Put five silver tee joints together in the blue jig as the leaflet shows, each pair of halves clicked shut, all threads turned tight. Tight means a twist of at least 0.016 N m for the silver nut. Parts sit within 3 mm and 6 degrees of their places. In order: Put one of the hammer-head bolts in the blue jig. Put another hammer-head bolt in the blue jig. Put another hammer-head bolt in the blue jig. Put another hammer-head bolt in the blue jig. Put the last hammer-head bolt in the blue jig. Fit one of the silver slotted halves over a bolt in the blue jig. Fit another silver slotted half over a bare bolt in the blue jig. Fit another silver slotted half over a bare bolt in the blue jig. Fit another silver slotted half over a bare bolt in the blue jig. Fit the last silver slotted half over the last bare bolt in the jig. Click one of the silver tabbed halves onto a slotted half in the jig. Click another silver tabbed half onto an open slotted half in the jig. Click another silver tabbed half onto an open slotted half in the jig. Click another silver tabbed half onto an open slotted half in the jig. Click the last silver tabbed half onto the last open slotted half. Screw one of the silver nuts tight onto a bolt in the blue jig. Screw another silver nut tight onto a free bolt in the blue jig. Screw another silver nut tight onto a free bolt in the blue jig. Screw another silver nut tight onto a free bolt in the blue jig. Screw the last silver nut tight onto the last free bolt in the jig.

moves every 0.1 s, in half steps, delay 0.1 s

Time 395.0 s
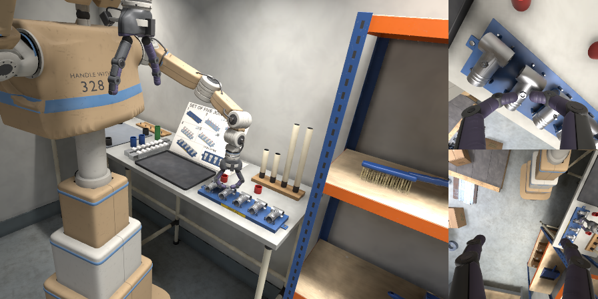C522 R454531408500600500538500593126t500426646i500574647e400466396 L519654512500600500595500532017t500517630i500484630e485558544

L496496499501390498500
L496496501500388500500
L494496500500388500500
L496498501502390501500
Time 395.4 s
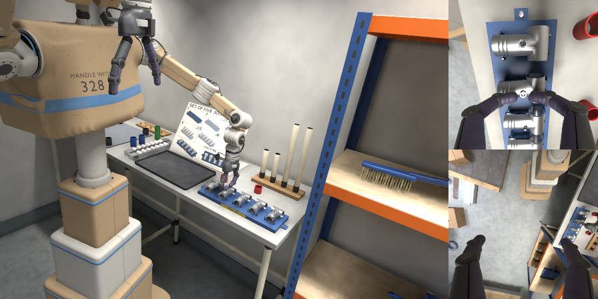C522 R454531408500600500538500593126t500426646i500574647e400466396 L518654512500600500540500592017t500517630i500484630e483561545

L496496499500390500500
L496496499500390500500
L496496501500388500500
L496498501500390500500
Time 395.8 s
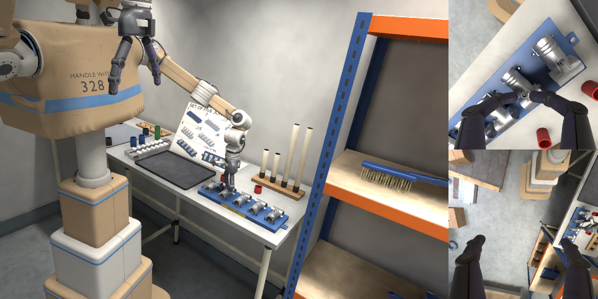C522 R454531408500600500538500593126t500426646i500574647e400466396 L518654511500600500459500591017t500517630i500484630e481564545

L496500501501388498500
L496500501502388499500
L496500499500394500500
L496498499500434500500
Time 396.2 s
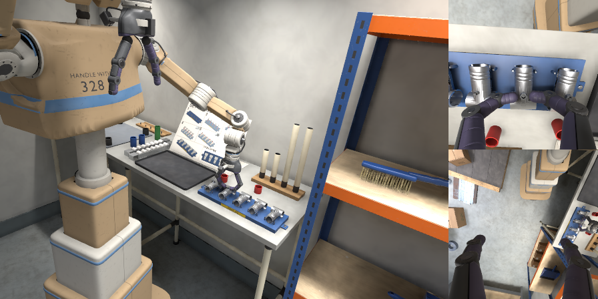C522 R454531408500600500538500593126t500426646i500574647e400466396 L518655512500600500405500532017t500517630i500484630e479567545

L496498501500476500500
hold
hold
L498496501501504498500t500495500i500504500
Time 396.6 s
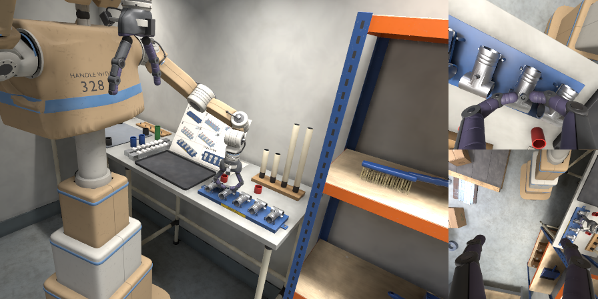C522 R454531408500600500538500593126t500426646i500574647e400466396 L518655512500600500401500512017t500517630i500484630e479568545

L498496501501514498500
L498496501500538500500t500495500i500504500
L496496499500564500500t500497500i500504500
L496496499500588500500t500502500i500505500
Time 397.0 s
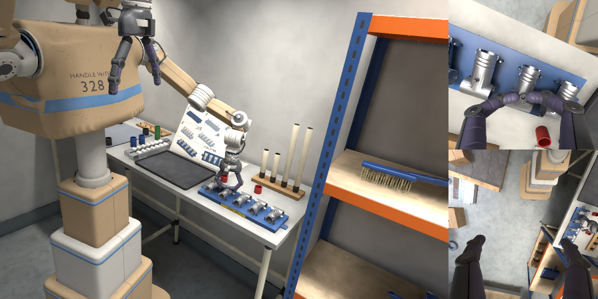C522 R454531408500600500538500593126t500426646i500574647e400466396 L518655512500600500405500532009t500513630i500488630e480567545

L496496501500604500500t500501499i500502499
L496496501500610500500t500498498i500504497
L496496501500612500500t500496498
L498494501500612500500t500495498i500504498
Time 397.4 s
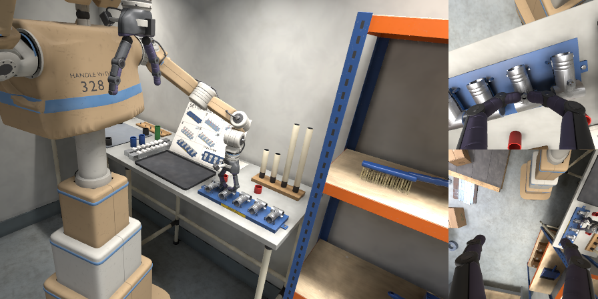C522 R454531408500600500538500593126t500426646i500574647e400466396 L518655511500600500455500589007t500513629i500490630e481564545

L496494501500610500500
L496494501500610500500t500497499
L496496501500610500500t500497499i500505498
L498496499500612500500e510476486
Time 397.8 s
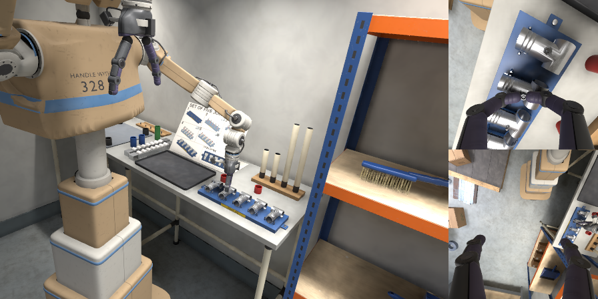C522 R454531408500600500538500593126t500426646i500574647e400466396 L518655512501600500535500594006t500512629i500489630e483562545

L496496499500612500500
L498494501500614500500
L496496501500612500500
L496496501500610500500
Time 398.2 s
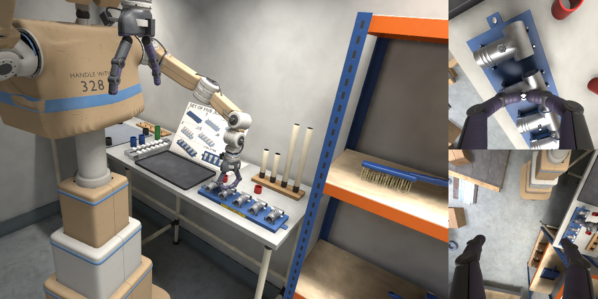C522 R454531408500600500538500593126t500426646i500574647e400466396 L518655512500600500593500537006t500512630i500489630e485557544

L496496501500612500500
L496496499500612500500
L496496499500612500500
L498494499500612500500
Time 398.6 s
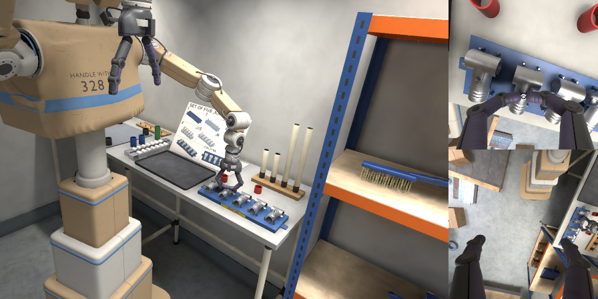C522 R454531408500600500538500593126t500426646i500574647e400466396 L518655511500600500590500456006t500512630i500490630e486554543

L498494501500612500500
L498496501500610500500
L498496501500612500500
L496496501498610499500
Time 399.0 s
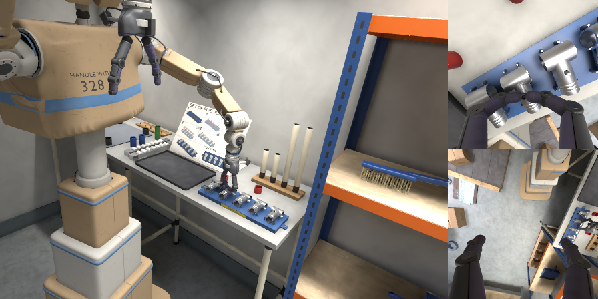C522 R454531408500600500538500593126t500426646i500574647e400466396 L518655512500600500526500404006t500512630i500489630e488550541

L496496501498610499500
L498496501500614500500
L498496499500606500500
L498496499500564500500
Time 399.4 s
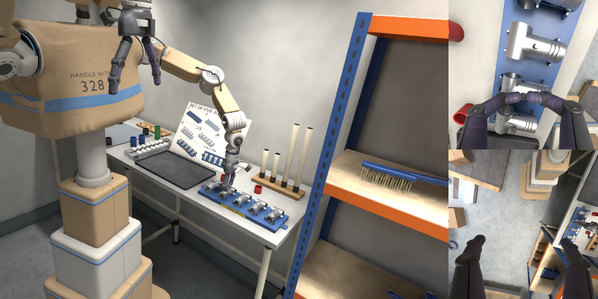C522 R454531408500600500538500593126t500426646i500574647e400466396 L518655512500600500447500415006t500512630i500490630e489546539

hold
L496496501500504500500
hold
hold
